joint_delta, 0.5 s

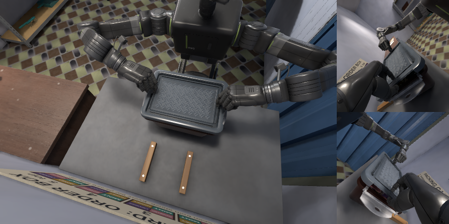R joints 112 61 -69 109 128 -62 -43, 490 -137 172, 21 33 -92, 0 94 33, 7, tips 16 33 124, 16 65 125, 7 45 63, -10 43 56, -22 41 51. L joints 122 63 -82 108 134 -59 -48, 489 144 170, 19 -32 -93, 0 94 -33, 6, tips 16 -34 124, 16 -65 125, 6 -45 63, -10 -43 56, -22 -42 51. Torso joints 102. Base. Camera 782 39 666, -40 -15 -90, -27 96 -4

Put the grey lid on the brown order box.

R484505494511485508493493t500519493i503478492m500500500r500499500l500500500 L480504496509489512489494t499483494i503519494m500501501r500500500l501501501 B500500500
